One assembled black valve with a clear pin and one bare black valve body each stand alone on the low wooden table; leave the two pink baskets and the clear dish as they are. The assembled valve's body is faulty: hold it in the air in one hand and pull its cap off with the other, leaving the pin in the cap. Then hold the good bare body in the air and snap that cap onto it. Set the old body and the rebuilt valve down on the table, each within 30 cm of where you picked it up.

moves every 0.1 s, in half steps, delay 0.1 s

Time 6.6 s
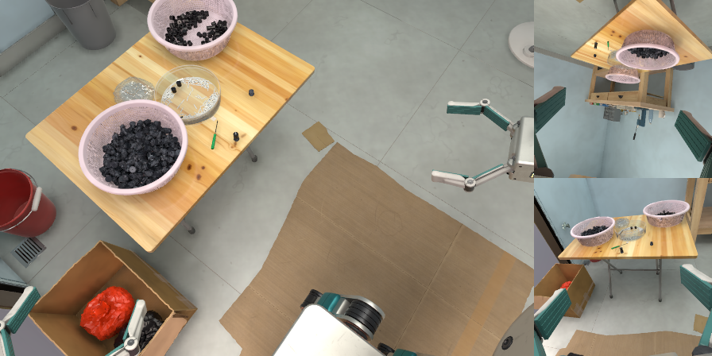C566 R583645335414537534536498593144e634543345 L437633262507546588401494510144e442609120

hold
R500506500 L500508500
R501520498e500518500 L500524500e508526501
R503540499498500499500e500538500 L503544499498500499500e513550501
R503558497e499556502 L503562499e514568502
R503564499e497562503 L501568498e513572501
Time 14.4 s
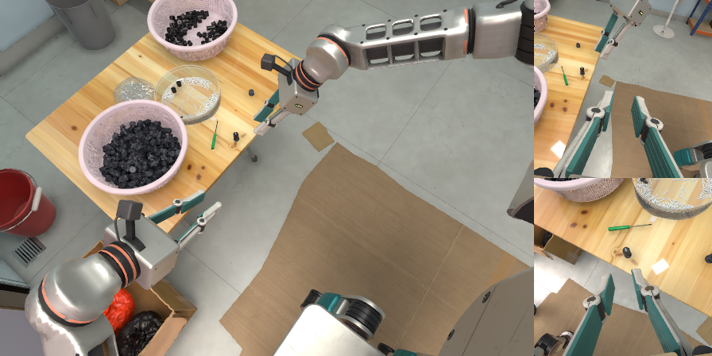C566 R497685369448585495496503600028e605594352 L472653304551554567580500440028e460642183

hold
R500500500
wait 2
R495506502501500498500
R488514501501500494500
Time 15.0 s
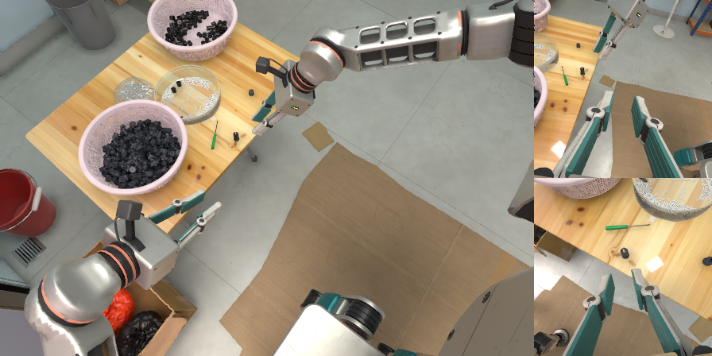C566 R496685370450586497495500600028e604595353 L472653304551554567580500440028e460642182

R479526502501500489500
R472538505500500485500
R464546506502500481500
R462552507502500481500
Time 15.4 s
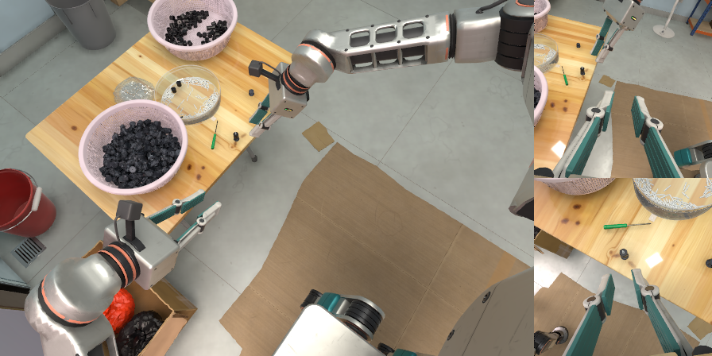C566 R494689370454589497495500600027e599597353 L472653304551554567580500440028e460642182

R463550505502500481500
R465544504500502485500
R472534503
R480526500501500494500
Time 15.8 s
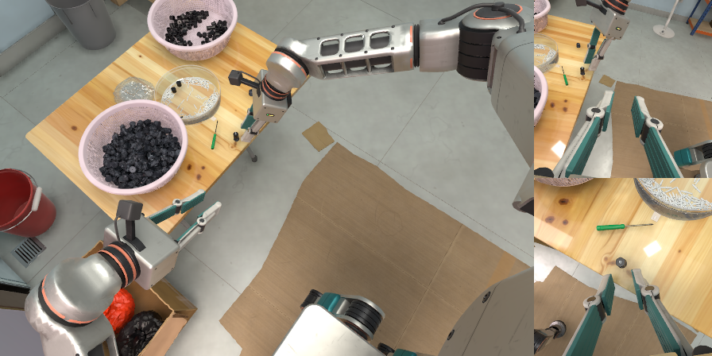C566 R488697371463593498495500600027e586603352 L472653304551554567580500440028e460642182

R487518500
R491512500
hold
hold
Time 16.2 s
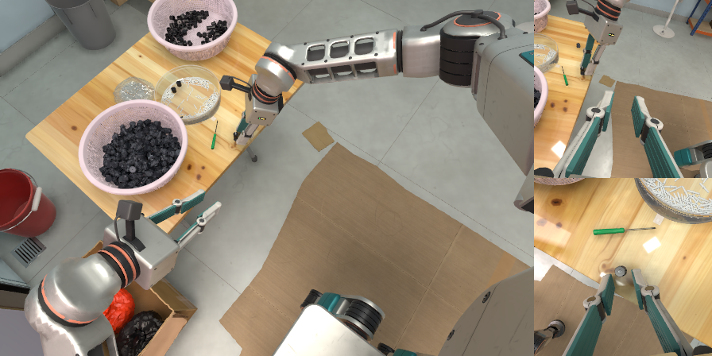C566 R485701371466594498495500600028e581605351 L472653304551554567580500440028e460642182

hold
R498504499
R498508499
R498508499
hold
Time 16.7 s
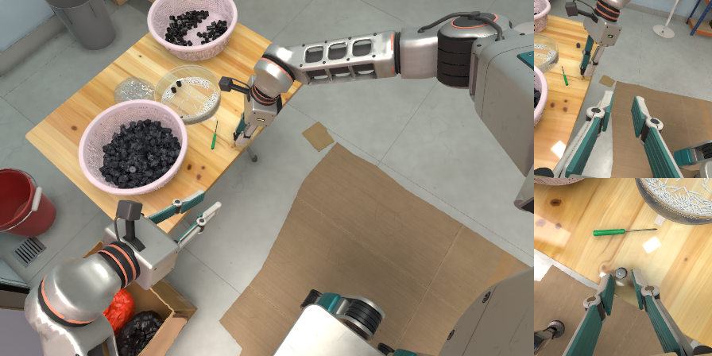C566 R484701371466594498495500600028e581605351 L472653304551554567580500440028e460642182

hold
R500502500500500500473
hold
hold
hold
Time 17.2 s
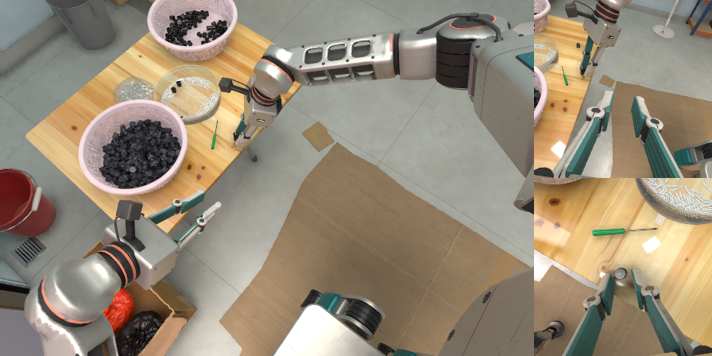C566 R484702371466594498495500600025e580606351 L472653304551554567580500440028e460642182

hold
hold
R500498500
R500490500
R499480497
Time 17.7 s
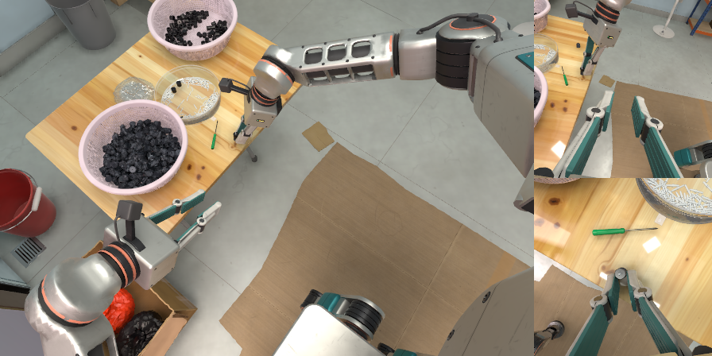C566 R484702371466594498495500600013e580606351 L472653304551554567580500440028e460642182

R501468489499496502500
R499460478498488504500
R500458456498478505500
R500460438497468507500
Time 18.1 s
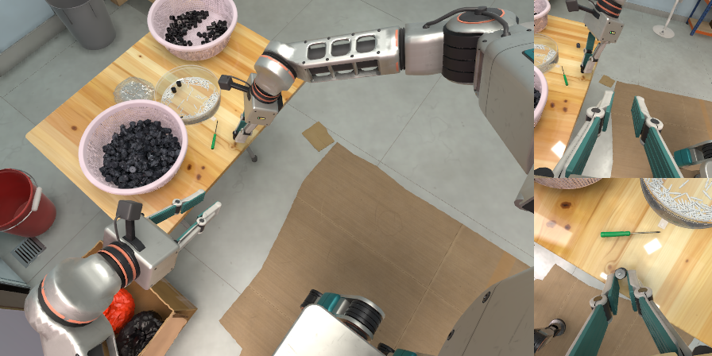C566 R484697369465594497491500600015e582604352 L472653304551554567580500440028e460642182

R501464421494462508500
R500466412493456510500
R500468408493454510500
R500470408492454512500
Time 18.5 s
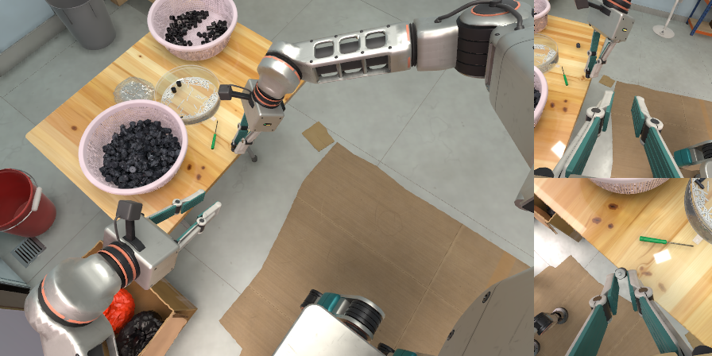C566 R484691356462592487470501595015e586601353 L472653304551554567580500440028e460642182

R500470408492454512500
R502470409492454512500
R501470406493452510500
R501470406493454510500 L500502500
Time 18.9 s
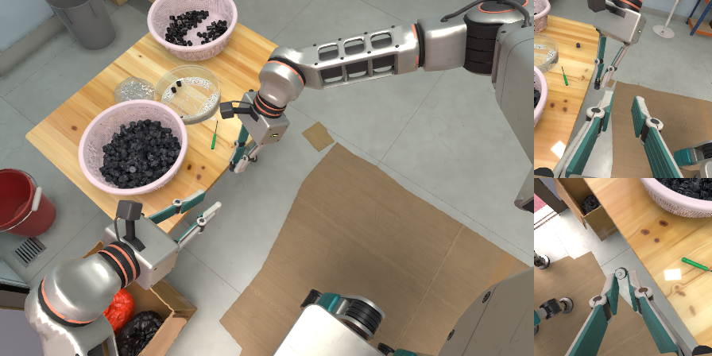C566 R484686341462588474446502584014e589600354 L472653304551554567580500440028e460642182

R500468408493454510500 L503510503
R500466412493456510500 L507522510
R499462425494464508500 L513540519
R496458441495472506500 L521556527
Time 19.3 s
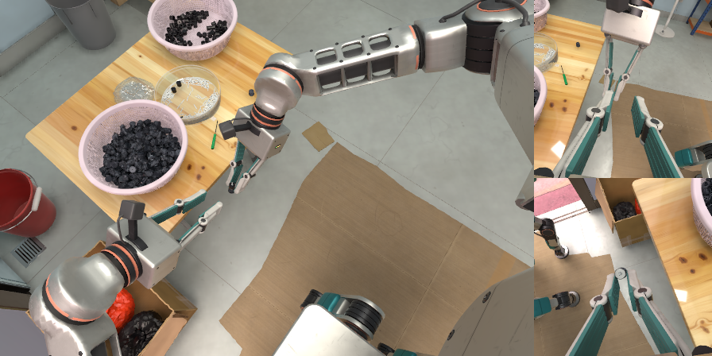C566 R484681326465585461427501568013e588599354 L473655305551554567580500440028e461642183

R496462461 L523564530
R496468476 L525564531
R496480489 L523552530
L521540527e511496518
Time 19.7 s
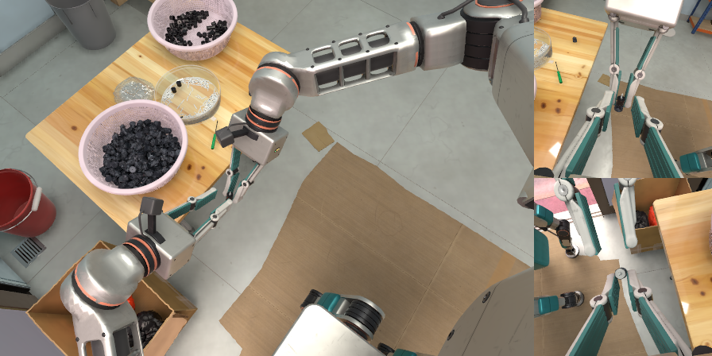C566 R484675320467584457420500561013e587598354 L477665310551554567580500440028e465643186

L517524521e500494513
L511516514499500502500e492494507
Le491496505
hold
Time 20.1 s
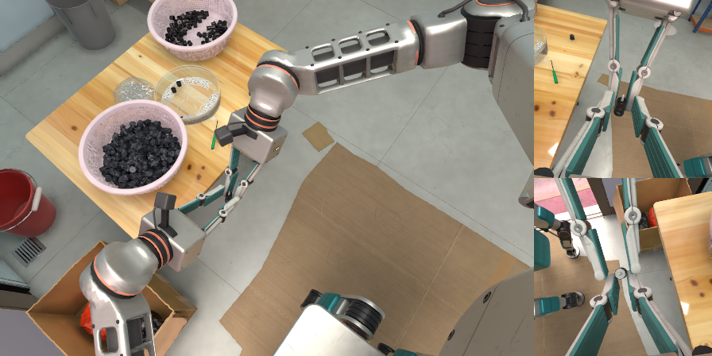C566 R484674319467584457420500561013e587598355 L479669314551554567580500440028e466642188

hold
L500500500
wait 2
L501498503
L502498505
hold
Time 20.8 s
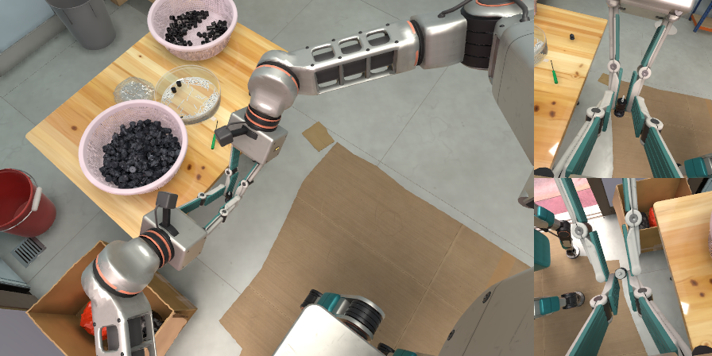C566 R484674319467584457420500561013e587598355 L480670314551555567580500440028e465642188

L500498504
hold
L500498500500500500472
L500500500
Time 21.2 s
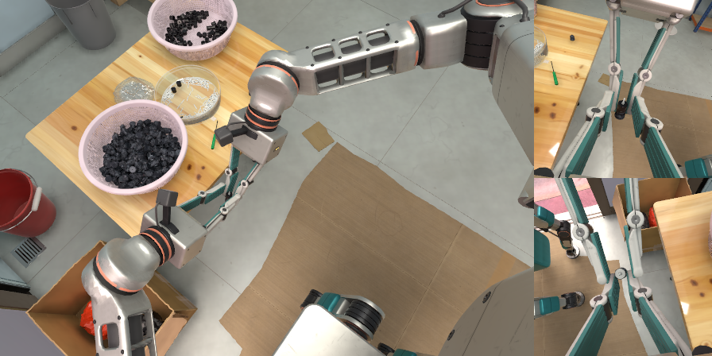C566 R484674319467584457420500561013e587598355 L480669315551555567580500440028e465642189

hold
hold
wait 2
R501502498 L500500500
R499506497 L500498500
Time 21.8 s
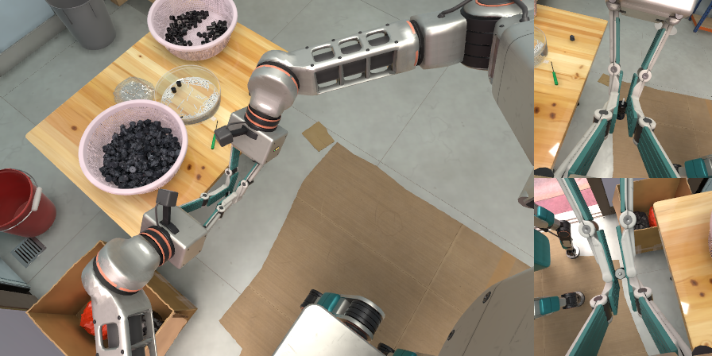C566 R484674319467584457421500561013e587598355 L480669315551555567580500440013e465642189

R499510497
R499514497 L502494501
R499518497 L501490503
R499522497 L503488503
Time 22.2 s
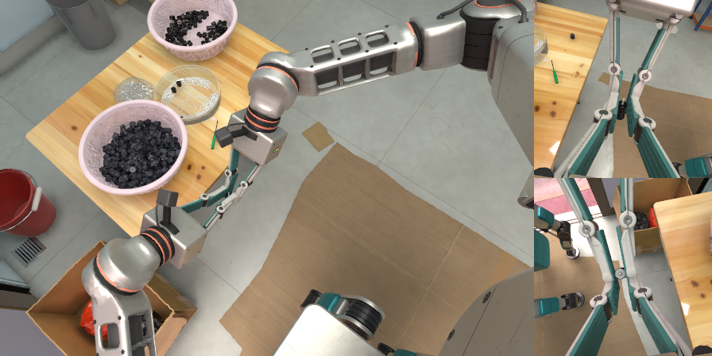C566 R483675319467583456420500561013e586598354 L480670314550556566580500440013e465642189

R497526497 L503484503
R498528495 L505480504
R498530495 L505478504
R497514497
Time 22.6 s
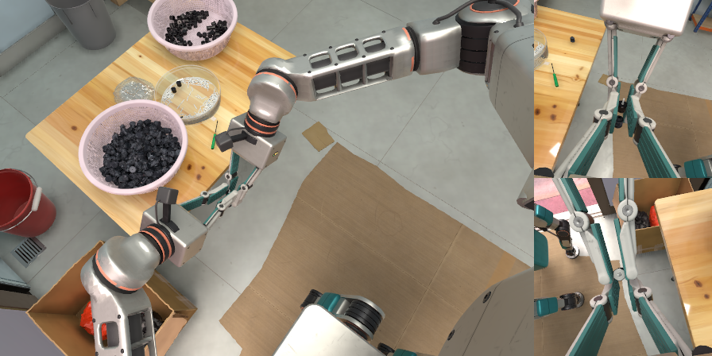C566 R483678319467584456420500561013e586600354 L480668315550555567580500440013e465641189

hold
R500504500 L500500500
hold
R500502500
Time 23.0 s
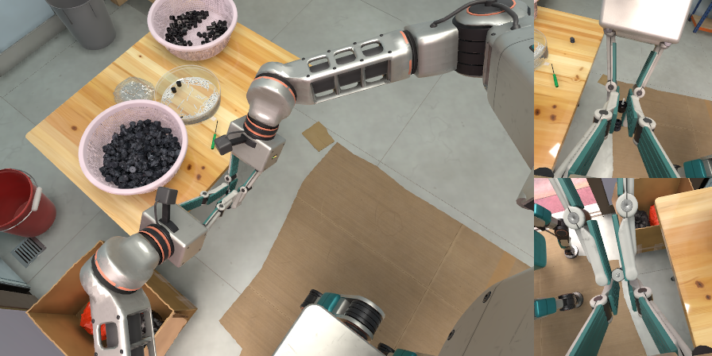C566 R483680318467584457420500561013e585601353 L480667315551555567580500440013e465641189

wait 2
R499502511501504498500
R501506522501510498500
R502512545502520495500
R503518561503528493500
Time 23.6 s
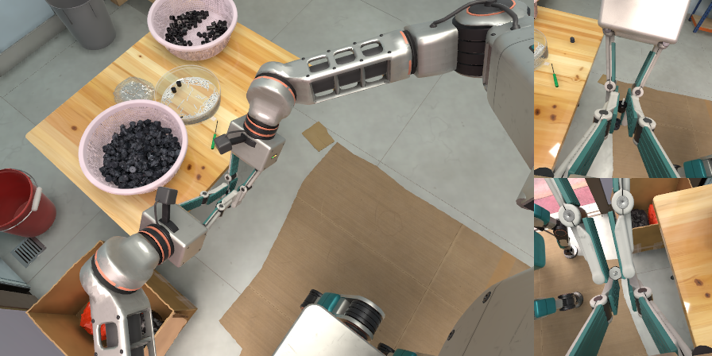C566 R483680320467584457422500562013e585601353 L480667315551555567580500440013e465641189

R501520575506536492500
R500524586506540492500
R501524590507542490500
R502526593507544490500
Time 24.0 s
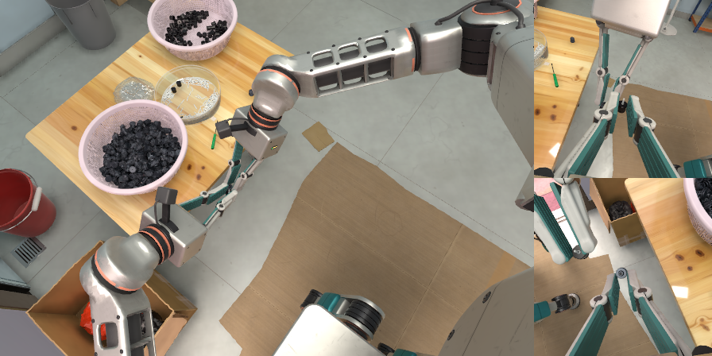C566 R483683331463586466434502575013e587600353 L480667315551555567580500440013e465641189

R503526594507544490500
R503526594507546490500
R504526592507544490500
R502526591507544490500
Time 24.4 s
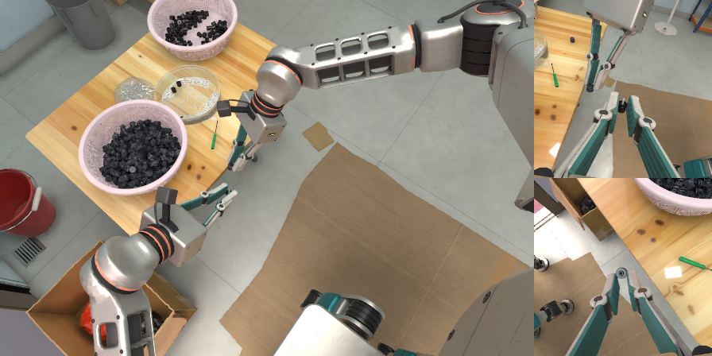C566 R483688346462590478455503589013e588600353 L480667315551555567580500440013e465641189

R502526591507544490500
R503526589507544490500
R503530580507540490500
R503534570506532492500
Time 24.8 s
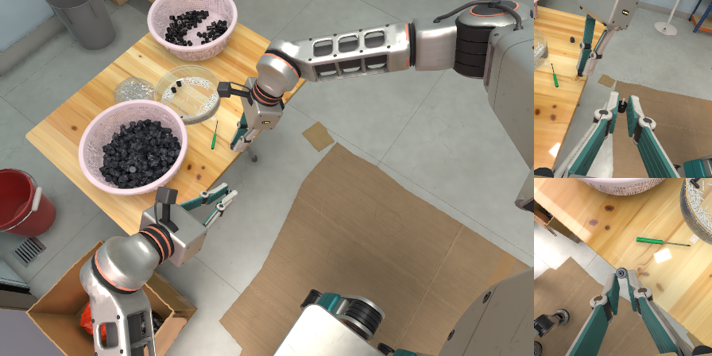C566 R484692361463592490478502598013e586601353 L480667315551555567580500440013e465641189

R502540549504524495500
R501542531503514497500
R502538514
R499528506
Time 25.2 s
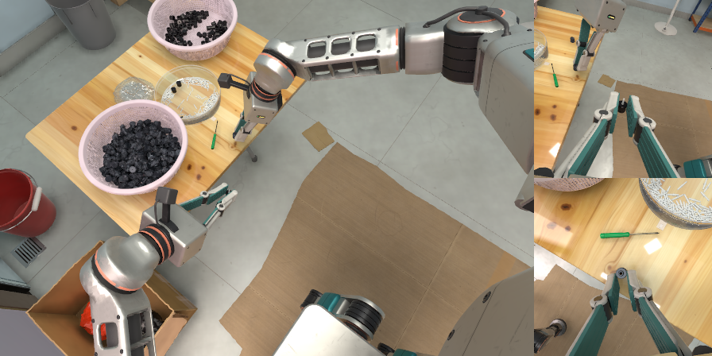C566 R484698370465594497494500600013e582604352 L480667315551555567580500440013e465641189

R500520500
hold
hold
hold
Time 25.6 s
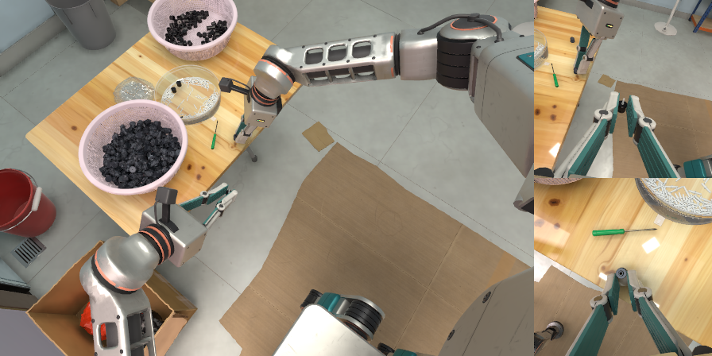C566 R484702371466594499495500600013e581606351 L480667315551555567580500440013e465641189

hold
R500500500498500499515
hold
hold
hold
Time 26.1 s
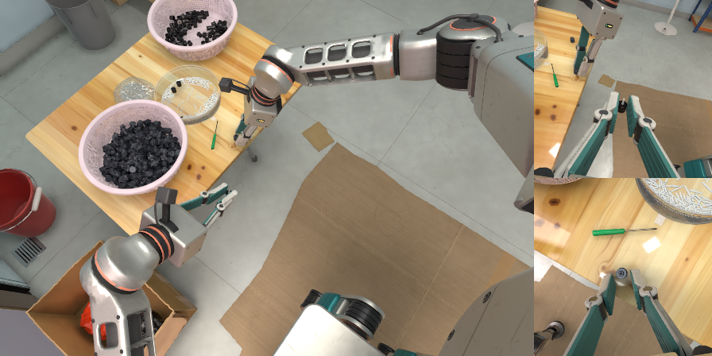C566 R484702371466594498495500600029e580606351 L480667315551555567580500440013e465641189

R502498501
R506490501
R513476501
R520460505
R529452518501500503500
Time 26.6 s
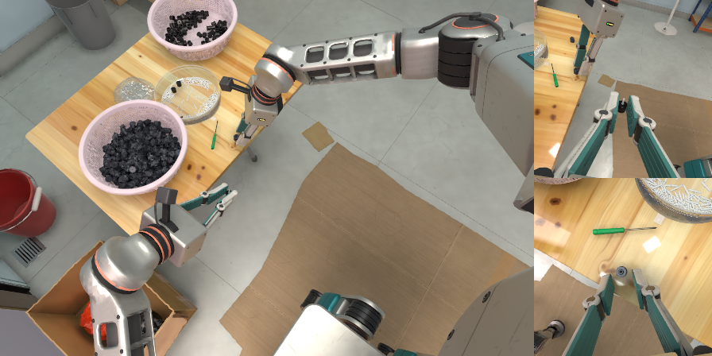C566 R485701371466594498495500600029e582605351 L480667315551555567580500440013e465642189

R534454535500500504500
R540466562500500509500
R542480585499500513500
R543490603498500514500
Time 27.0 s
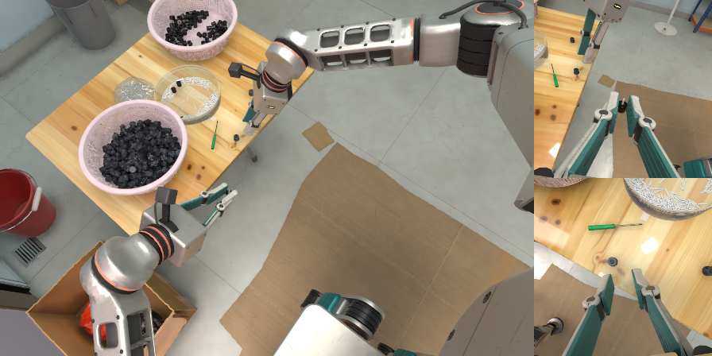C566 R490693376464593498495500600029e588600353 L480667315551555567580500440013e465641189

R542494616500500515500
R543496618500500515500
R541498613500500515500
R536500595500500513500
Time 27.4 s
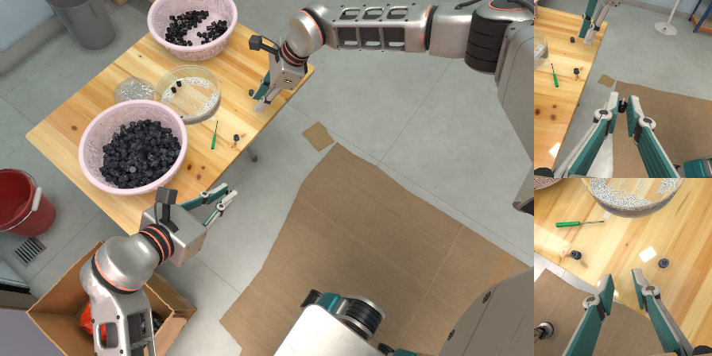C566 R497692393457590497495500600029e591600353 L480667315551555567580500440013e465641189

R528500574499500511500
R518500548501500507500
hold
hold
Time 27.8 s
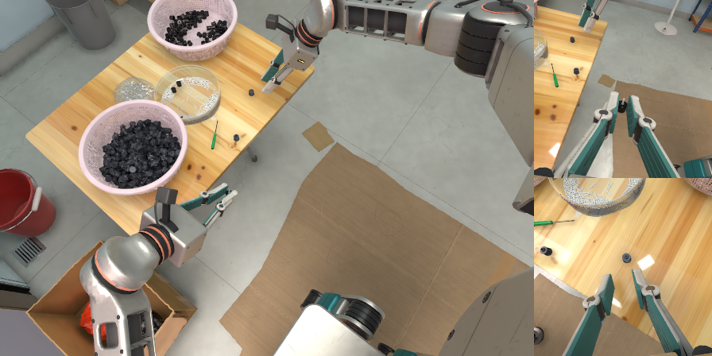C566 R502692407451587497494501600029e588601353 L480667315551555567580500440013e465641189

hold
hold
R495506502500500496500
R488514501500500491500
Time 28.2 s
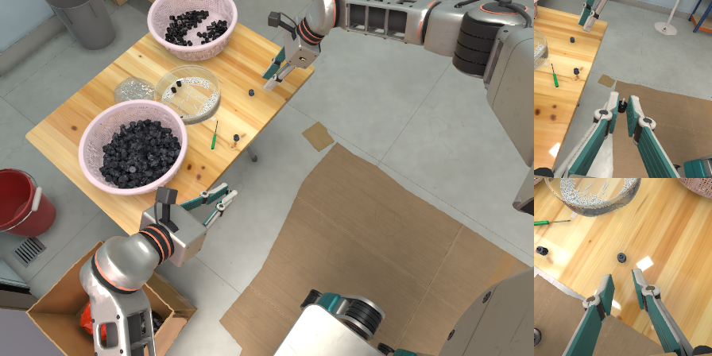C566 R502692408450587497495500600029e587601353 L480667315551555567580500440013e465641189

R476524500501500483500
R469532501502500477500
R465534499502500477500
R467534500503502479500
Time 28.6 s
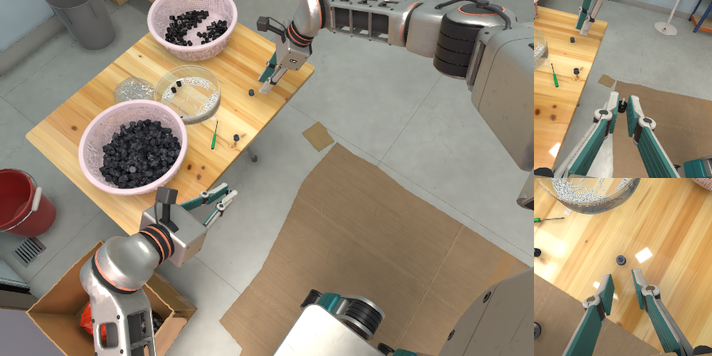C566 R499696408458591497494501600029e580602353 L480667315550555567580500440013e465641189

R472530498502502486500
R478524499
R485518500
R491512500501500498500
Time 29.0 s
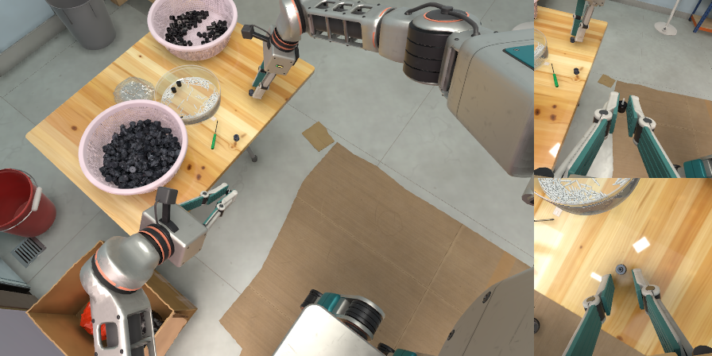C566 R494701408465594498495500600029e568603351 L480667315551555567580500440013e465641189

hold
hold
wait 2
R498502499
hold
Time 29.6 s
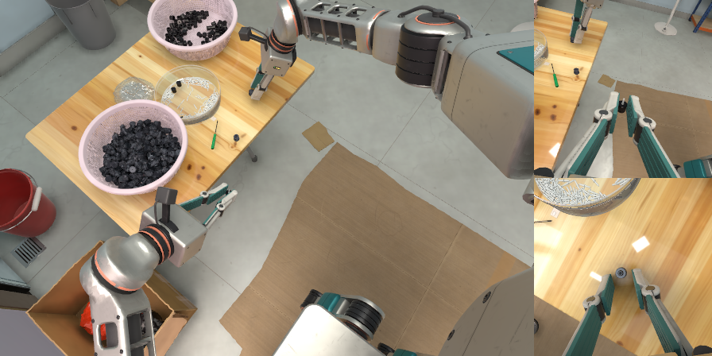C566 R494702408466594498495500600029e565604350 L480667315551555567580500440013e465641189

hold
hold
R500502500500500500472
hold
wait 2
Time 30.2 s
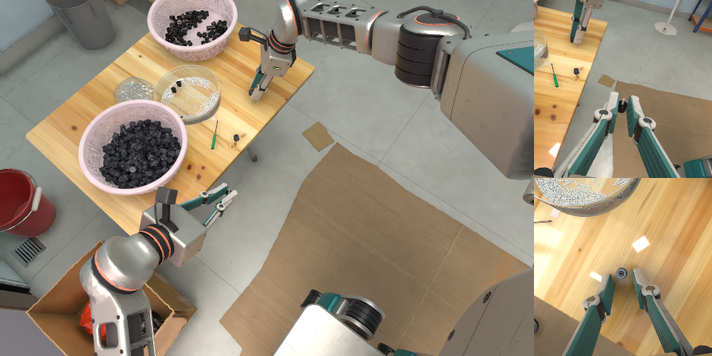C566 R493702408466594498495500600027e564604350 L480667315551555567580500440013e465641189

R500500500
hold
R500496500
R500490500
R500480500
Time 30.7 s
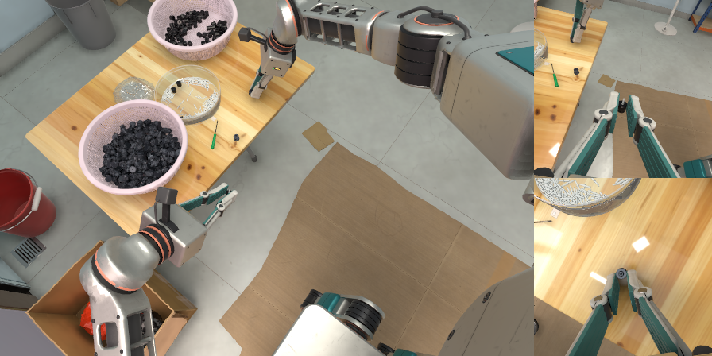C566 R493702408466594498495500600013e564604350 L480667315551555567580500440013e465641189

R500470500
R500466500
R500468500
R500476500
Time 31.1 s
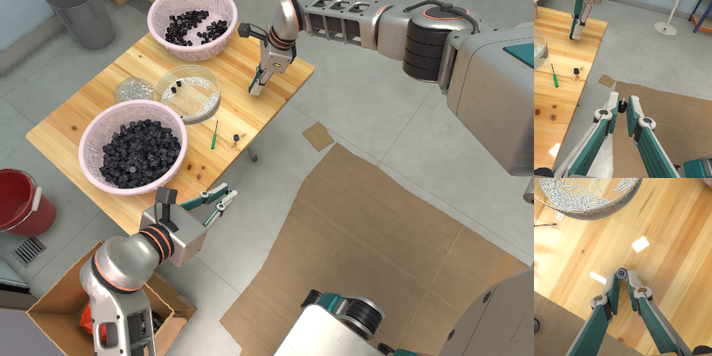C566 R493698408466594499495499600013e568602352 L480667315551555567580500440013e465641189

hold
R500494500
hold
hold
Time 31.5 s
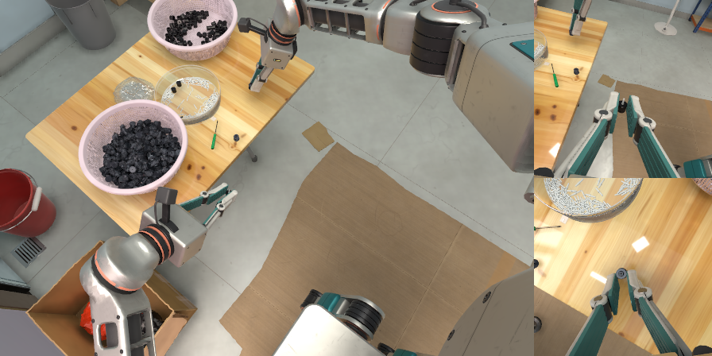C566 R494695408466594499495500600013e570600353 L480667315551555567580500440013e465641189

hold
R499498484499494502500
R496494465499490502500
R493488433498480505500
R490484405495472506500
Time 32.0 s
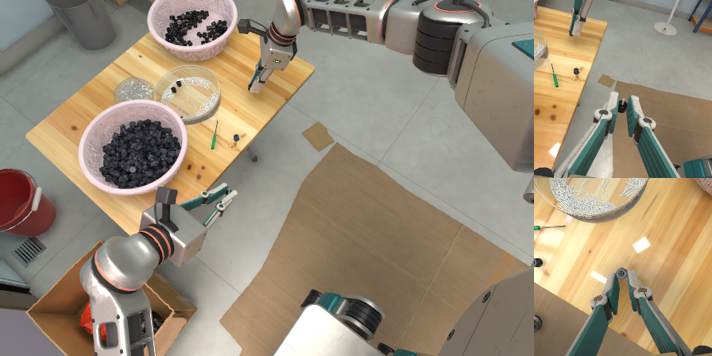C566 R493695406465594498493500600013e571600353 L480667315551555567580500440013e465641189

R489480380494466508500
R485476368494462508500
R486476362494462508500
R487476360493460510500
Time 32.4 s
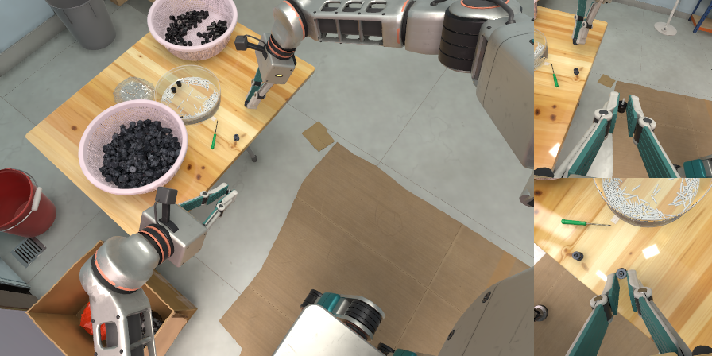C566 R491692389463592490476501597013e582599354 L480667315551555567580500440013e465641189

R487476360491460509500
R485476359491460509500
R484474361493460510500
R485476359493460510500
